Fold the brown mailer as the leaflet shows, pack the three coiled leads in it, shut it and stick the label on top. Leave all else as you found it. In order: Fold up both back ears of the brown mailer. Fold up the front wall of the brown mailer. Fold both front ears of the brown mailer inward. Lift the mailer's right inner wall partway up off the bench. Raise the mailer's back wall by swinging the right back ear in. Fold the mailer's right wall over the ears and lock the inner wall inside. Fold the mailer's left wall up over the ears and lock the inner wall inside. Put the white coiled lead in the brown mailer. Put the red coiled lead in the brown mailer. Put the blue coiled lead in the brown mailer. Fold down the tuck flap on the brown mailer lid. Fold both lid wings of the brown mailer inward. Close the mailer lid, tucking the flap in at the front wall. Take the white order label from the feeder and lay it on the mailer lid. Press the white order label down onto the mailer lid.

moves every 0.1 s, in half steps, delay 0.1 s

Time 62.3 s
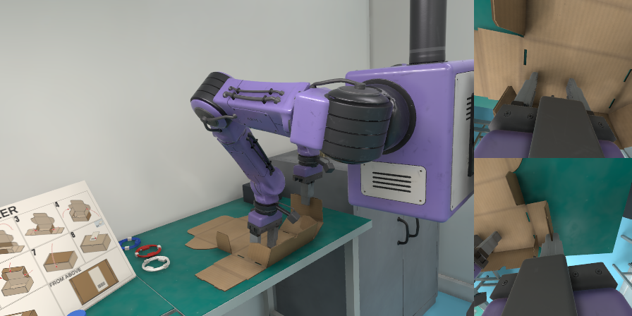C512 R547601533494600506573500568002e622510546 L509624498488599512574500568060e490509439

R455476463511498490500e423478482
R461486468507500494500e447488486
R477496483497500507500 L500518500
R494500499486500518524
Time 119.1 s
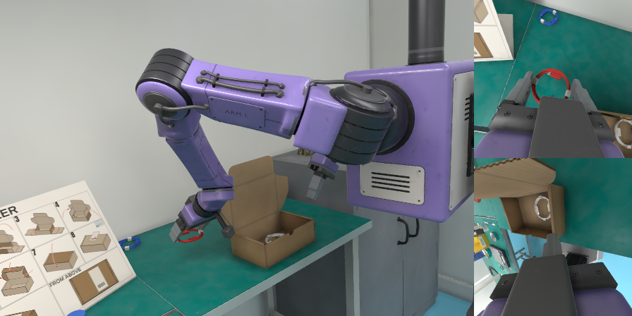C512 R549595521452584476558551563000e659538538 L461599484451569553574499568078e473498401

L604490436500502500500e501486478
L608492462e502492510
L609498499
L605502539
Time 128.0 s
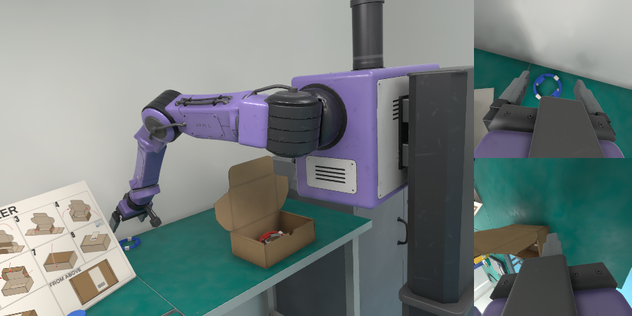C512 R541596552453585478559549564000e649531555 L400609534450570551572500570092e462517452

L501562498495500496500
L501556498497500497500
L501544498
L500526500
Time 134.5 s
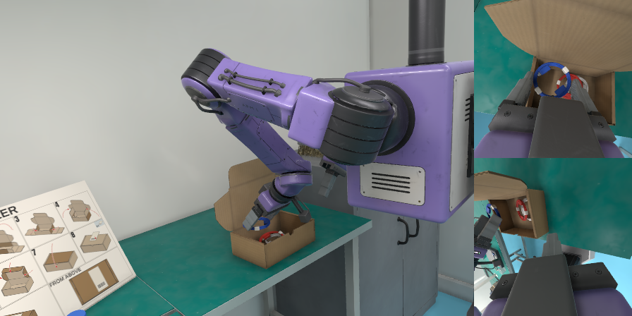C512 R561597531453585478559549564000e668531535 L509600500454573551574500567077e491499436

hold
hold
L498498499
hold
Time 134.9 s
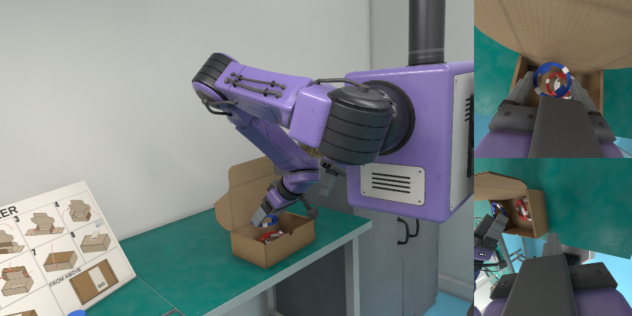C512 R561597531453585478559549564000e668531535 L512600503455573551574499567077e492500438

L499508502500500496500
L497534503504502486500
L495558502505502478500
L493572501507502473500
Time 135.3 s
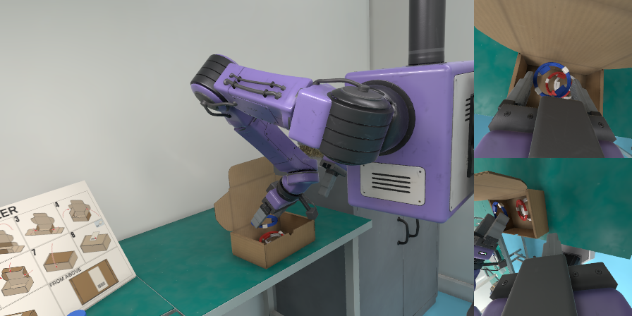C512 R561597531453585478559549564000e668531535 L512604504459575552575495566077e489504436

L495570502507502475500
L497558501
L500540500503500493500
L502520501
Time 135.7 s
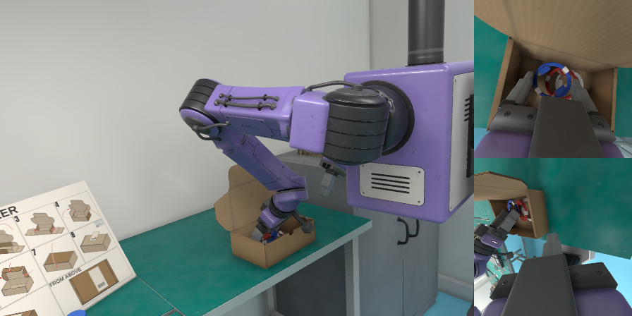C512 R561597531453585478559549564000e668531535 L511616504469578555574483565077e485514434

L501510498500500500512
hold
hold
L500500500498500499500
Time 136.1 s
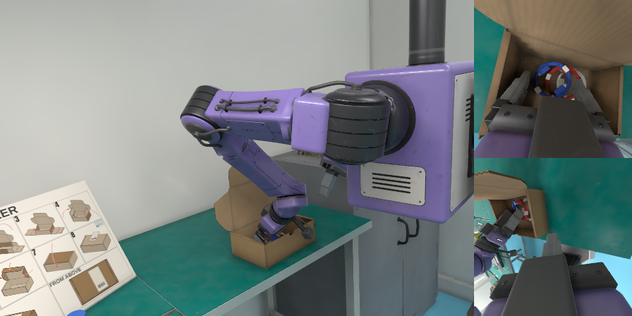C512 R561597531453585478559549564000e668531535 L511618504469577556574482565089e485515434

R491488496501492507520 L500490500497500501500e497494497
R465464489503472523500 L500470500495500507500
R437438484503452543540 L501446498491500511500
R415416479505442559525 L503426499487500514500
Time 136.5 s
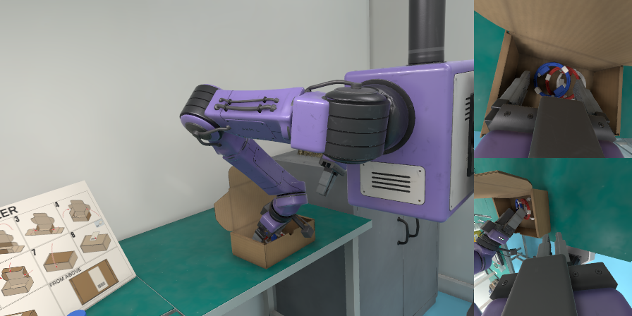C512 R557593530448581474548553570035e667531536 L511614504468578554574485566089e485511434

R412410482494456560513e468528513 L501420494486502507482
R420418489466488544500e465536511 L497430481486506492500
R435436500436518518500e466536509 L493450466491512476462
R449452508415534494500e468526508 L490470457494514465500
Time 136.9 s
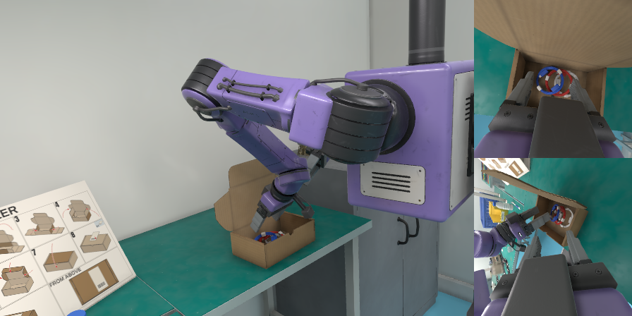C512 R542578527432558454513571570053e661537538 L511601502468582548576492565056e484500428

R460466513407540477500e473522506 L492486453496516459481
R470474515406538470500 L492492453497514455500
R476480516406534466495 L494496454498514454481
R479482517406528461500 L493494451496514453500e471506405
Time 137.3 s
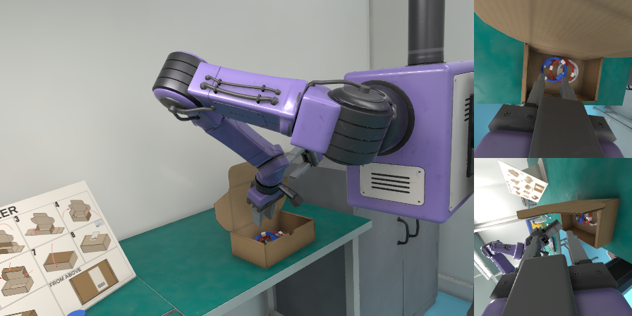C512 R535571530426537444535592514053e656540539 L510598493495588548577473558018e474500409

R479484517405524459497 L492498453497514455487
R479484517406520455500e472514505 L485508454498512460500
R479486517406518455500e470516504 L482520460498510469500
R479484517407512453500e467514505 L484528471
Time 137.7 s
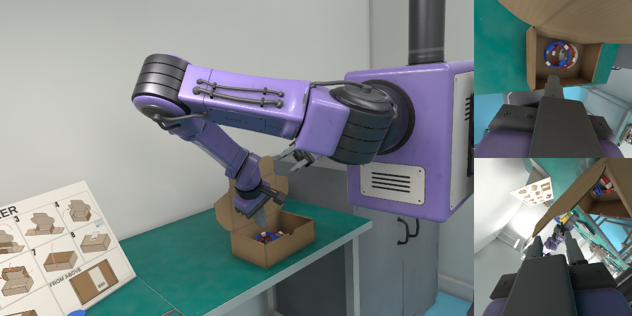C512 R531568533425521438556570456045e650543540 L507598485522586546572454552000e471503394

R481484518407508453495e467508505 L492532483
R481484518408504451500e463510506 L498528495
R484486517420502459500 L504520502
R491492511450500474500 L504512502
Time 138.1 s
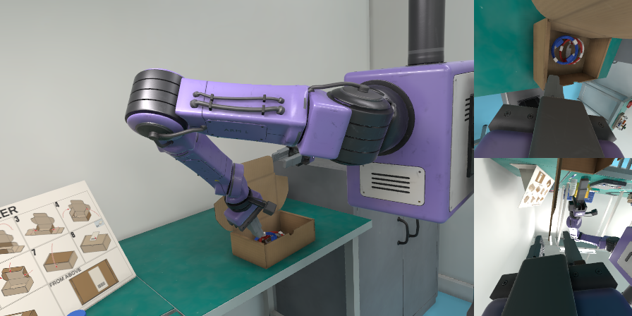C512 R527565536425505434566514426040e644544541 L506603482527585545570451551000e470507394

R497496503
R500498500496500498500
hold
R500500500
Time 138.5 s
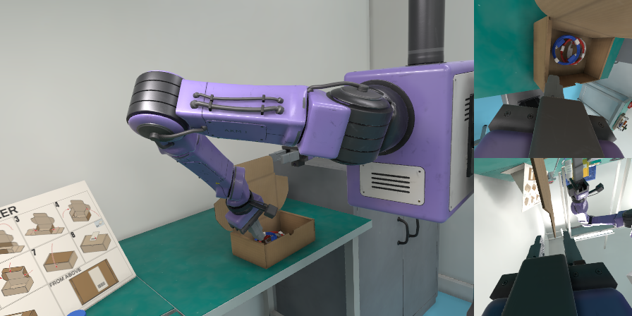C512 R527564537425500433567498425040e642545541 L506605482527585545571451551000e470507394

R496500494
R485500478502500501500
R473500467504500502490 L498504499
R468500464 L498512499
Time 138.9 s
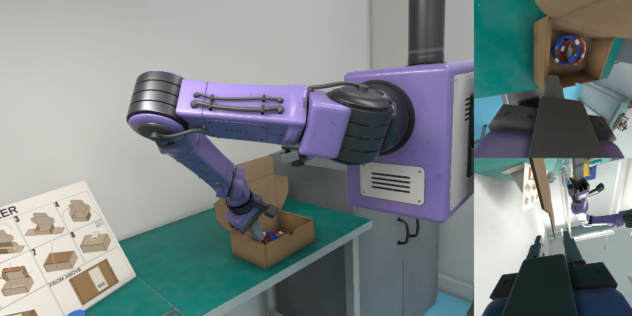C512 R525564535425500433567498425040e641545542 L506605482527585544571451551000e470507394

R472500473502502501488 L498518499
R483500484
R494502493502500501480
R499502497505500504500
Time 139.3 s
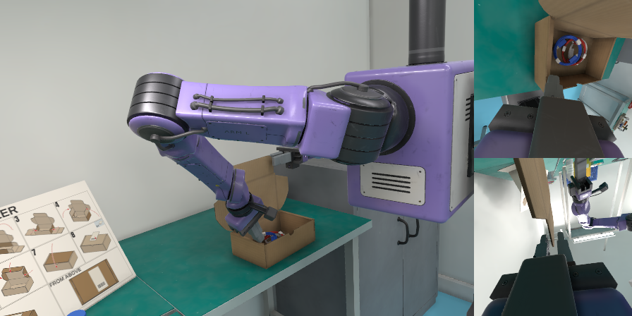C512 R521564530425500434566500425005e640545542 L506606482527585545571451551000e470508395

R504502495514500513500 L501508498
R508504491530500526500
R513508484549500543500e520518489
R521514476571500563500e529526484
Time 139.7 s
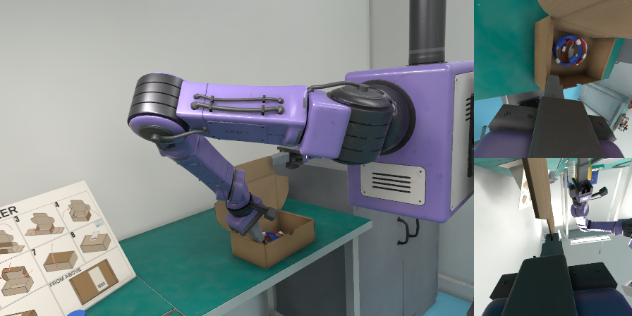C512 R522564529425500434565516426002e642547541 L506606482527585545571451551000e470508395

R524522474585500576500e528534480
R522530475593500582500e527534479
R518538479596498585500e518538477
R513544486598498586500e509534480
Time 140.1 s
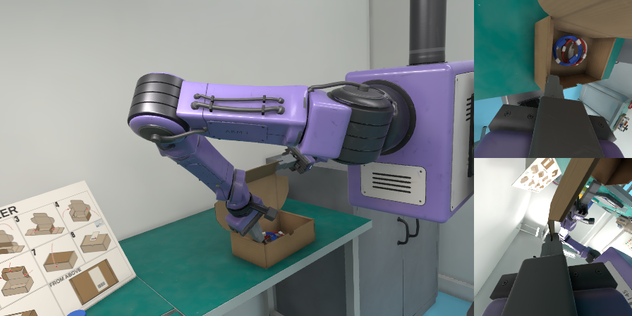C512 R526568524425500434543576451002e647553537 L506606482527585545571451551000e470508394

R508548491600498587500e503528484
R501550498598500586500e494522489
R496548505597500583500e486520492
R491544511594500580500e480522491
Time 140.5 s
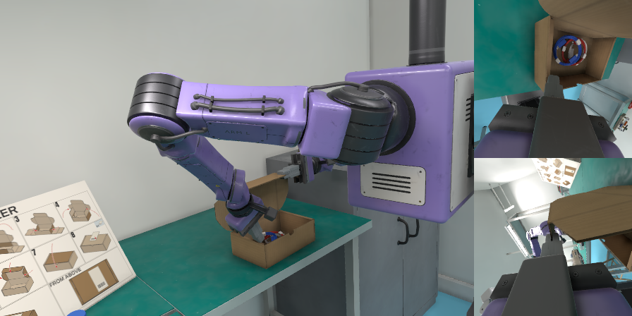C512 R528576523425499434491599509002e646558534 L506606482527585545571450551000e470508394

R487540516588500575500e476518494
R484532517577500568500e474516495
R487522516560500552500e478508499 L501508498498500499500
R491512511535502530500
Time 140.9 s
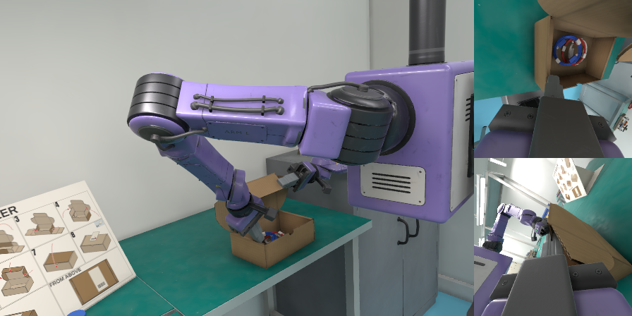C512 R525583525426500433450567555002e641561533 L506606482527585545571450551000e470508394

R498502504506502502500
R507490494471502472500
R512478488442502447500
R515468485422500429500
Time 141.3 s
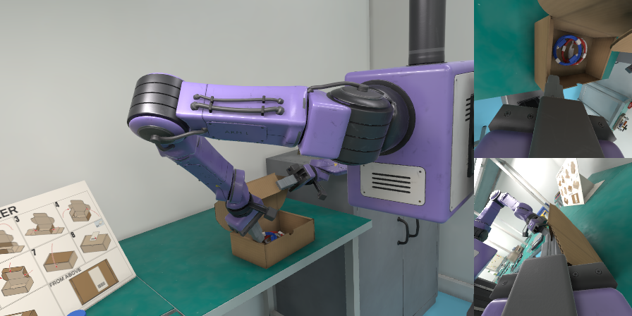C512 R525583525425500434449565557002e642560534 L506606482528585545570450551000e470508394

R513462486416500422500
R508462491419500426500
R504468495433500438500
R503478499453500458500
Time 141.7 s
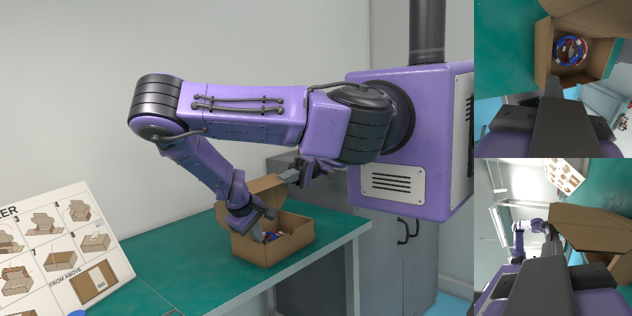C512 R528576523425501434493599509002e646550538 L506606482528585545570450551000e470508394

R502486501470498474522
R505492504481498483500
R513494514488500488525 L499500497
R528496527496500494500 L496480494
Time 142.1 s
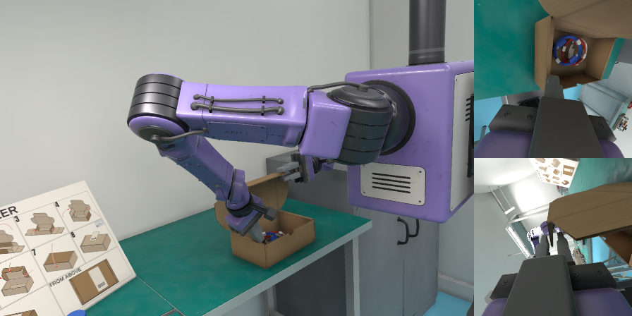C512 R528573523425500434510599489029e647547539 L506606482528585545570450551000e470508394

R538498538515498500503 L487456490503506508510
R538498543550496511500e525474502 L471432487517520527509
R530498541580490517500e522466505 L457426488527536549510
R519500537598484520500e515464506 L452432490532546566500
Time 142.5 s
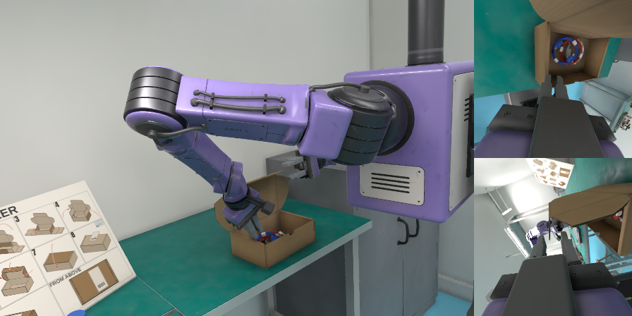C512 R534573530426510434508599506032e652543540 L503597480523585548578455543008e471502386

R511500535601476519503e505464509 L448442495529554574512
R509500534601468518500e498468510 L445446500524558576500
R509500530590466515500 L448454504516556568507
R506500522566472509500 L463468506506544546500
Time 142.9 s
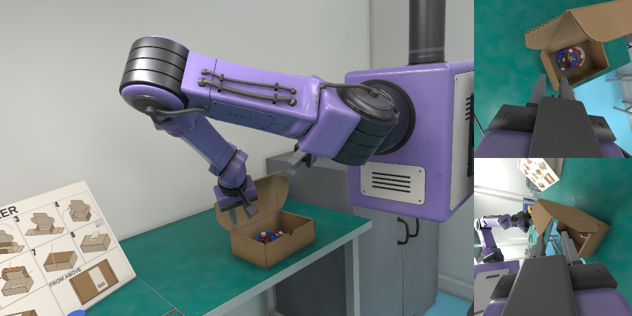C512 R537573536433543440491576564035e652537541 L493586480503581559600492506036e474494380

R503500512541480505500 L477482508500532526500e525438533
R502502510527486503500 L483490508496526515500e533424554
R503504508523486501500 L483490510494524513500e549412573
R502504510523486501500 L484492511495524511500e583392610
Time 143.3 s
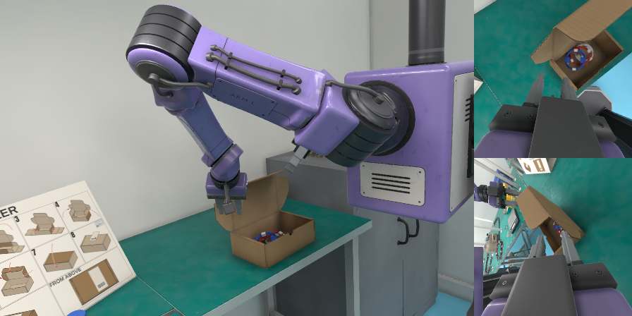C512 R538573539439557445479555581035e651535542 L488583481501581559598510483036e480481388

R501502507523486501500 L480488511495522511500e611390633
R501502509525484502500 L476486511495522511500e615416628
R500506511535476500500 L474486519489534504500e608454627
R497512512546468498500 L471490527484550497500
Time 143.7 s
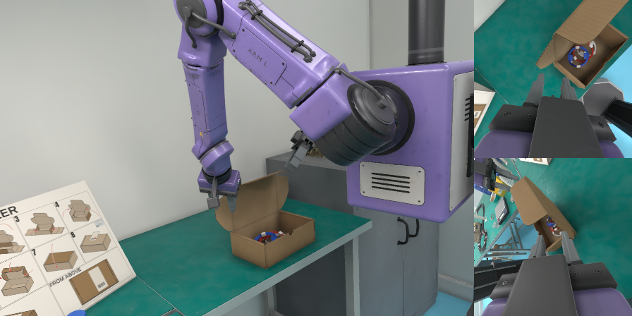C512 R538574541443565449470541586035e648534543 L484581483504582556594516469036e500465411

R494514513555460498500 L467494531475560492500
R491520516561448494500 L469494532474562489500
R490524518566440489500 L469494530476560485500
R492518514549454488500e451498507 L479494519483542488500
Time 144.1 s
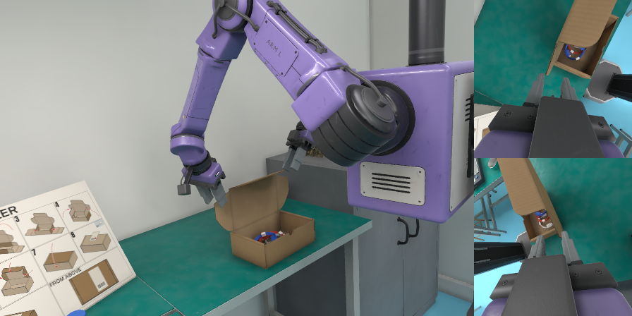C512 R537577543458582461446511583035e640532545 L478579489526588539576506435036e505471428

R495508507525476493500 L488498508
hold
hold
hold
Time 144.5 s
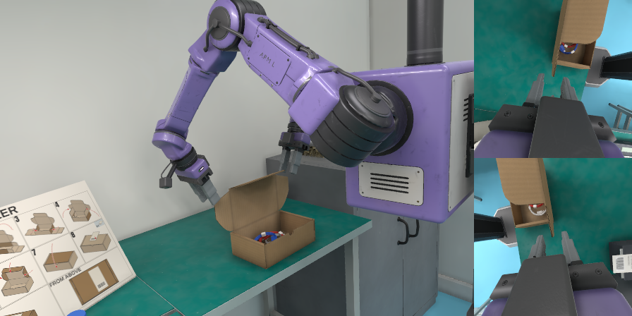C512 R536579545467589470433501575035e637533546 L476579491535589529567499426036e503475430

R495518491 L508516506503500499500
R489536484499502502495 L514534513503500499494
R485548480 L520546515e499522522
R485542485499500502487 L520542515502500501488
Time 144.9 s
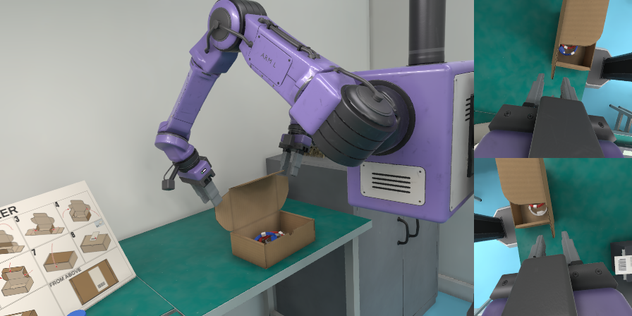C512 R535583543466589469434501575030e636534545 L478582492535589530567499426030e502477432

R490528489500500500500 L513528510
R495516496500502500482 L507516505500500500482
R500504496502504501500 L503504499500496500500
R501502494500508500500 L503502497500492500500
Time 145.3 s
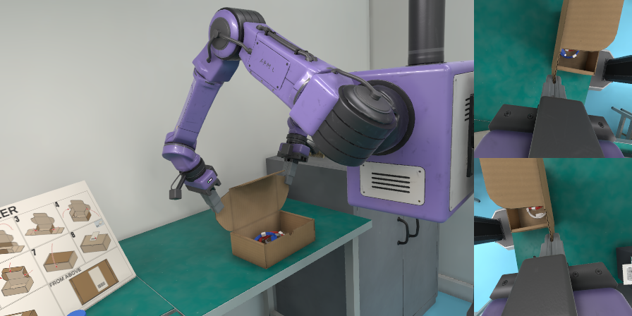C512 R534587541466589470434501575002e635536545 L480587494535589531567500426002e502479434

R503502493500518500500 L507502494500484500500
R505502489500530500500 L509502493500472500500
R509502480502554501500e541496496 L518502488500450500500
R511502470502576501500e546494494 L526502485500426500500
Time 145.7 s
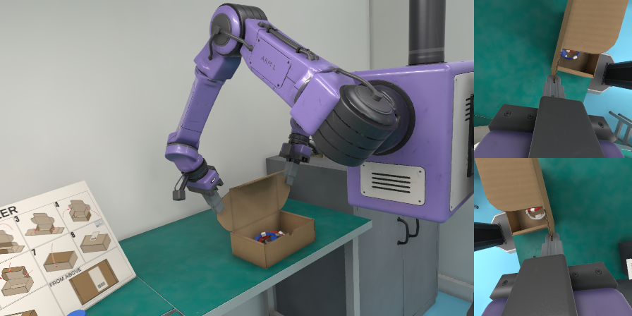C512 R535587540462589475445500584002e640535545 L481587493530589536576501435002e504475432

R510504461502594501500e537494494 L536502487501406498500
R508504456502600501500e516496498 L542504490503398499500e520458465
R501504461501582503500 L536504492503418499500e490474457
R497504471501556503500 L531506494501444498500e427506427
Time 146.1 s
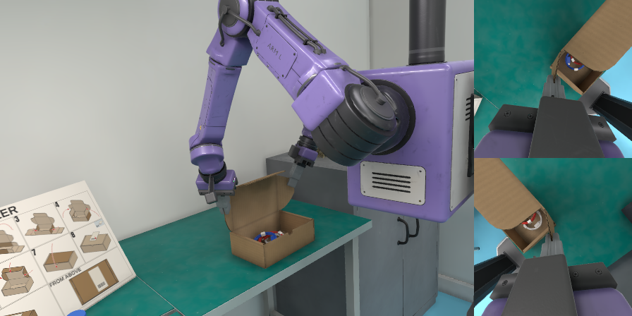C512 R537588534453588502501499600002e645534544 L487587491504588548599502488002e507467425

R493504480500538500500 L521506496501464498500e384538406
R492504483500532500500 L516506498502468496500e390554416
R494504484501530503500 L516504498503470497500e429548448
R496504483501528503500 L515504500503470499500e461534479
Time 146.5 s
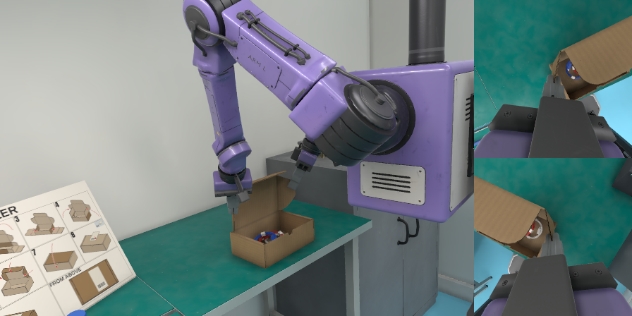C512 R536588531453587514526498597002e643535544 L490587490492587548599502512002e492473413

R498504484499530502500 L517504501503470499500e480524496
R496504479501542503500 L521506502504458500500e488522512
R491508470503564508500 L530508506509436499500e497526538
R489510465505574513500 L535510504516426503500
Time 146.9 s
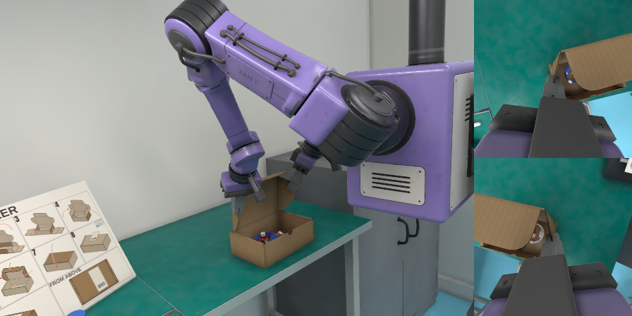C512 R536588527456586527550498586002e635538545 L494588490479586547593502538002e486479412

R493516466511562520500 L534514502521436507500
R501520472518540523500 L528520495528458512500
R509524473523522527500 L523524488530478517500
R514526478527510529500 L520526485530492522500
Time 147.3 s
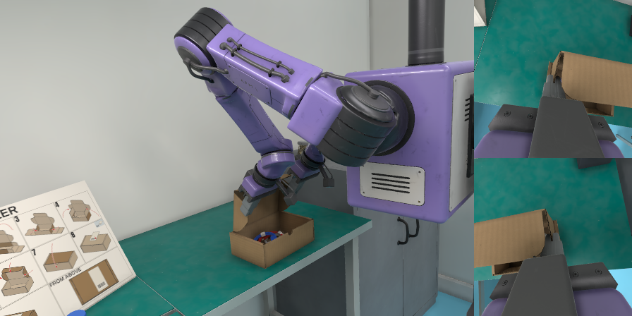C512 R535590522459576550578501563002e625544543 L499590490455576548572499569002e490484425

R517528481529502528500 L516528483530500526500
R517530486531496524500e511538485 L514530482528504527500
R516530487532494522500 L512530483526506526500
R515526491527492518500 L510524487520508524500
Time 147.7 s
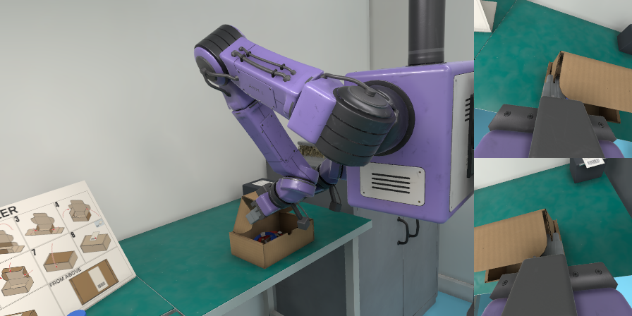C512 R537595518447556564578502563002e626551540 L502595487444556561572497569002e499491440

R511518494518492510500 L506516492511510516500
R507510499510492502500 L502508496502510510500
L499504497
L499500497497506501516
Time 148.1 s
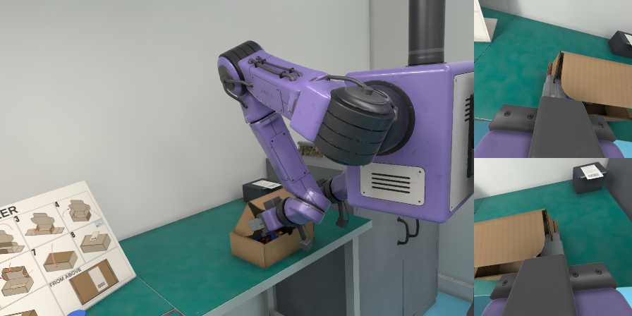C512 R539598518441545567575499567002e627551540 L503598485442545568576500565002e505495446

L502498496
L511490485
L528476464498502499500
L527466453489510495504
